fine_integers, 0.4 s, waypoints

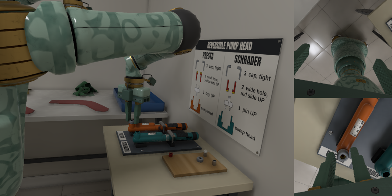R 513 -82 70, 0 1 -100, 11 -99 -1, 27. L 439 174 320, 0 0 -100, 0 -100 0, 110. Base. Camera -16 -592 330, 74 63 -24, 65 -75 6
51325,-8197,7018,-31317,-1655,0,2658,43897,17403,31976,31409,15,-10,11000,0,0,0

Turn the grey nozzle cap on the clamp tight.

51336,-8181,6985,-31320,-1592,-1,1458,43878,17374,31987,31410,15,0,11000,-8,-11,-2
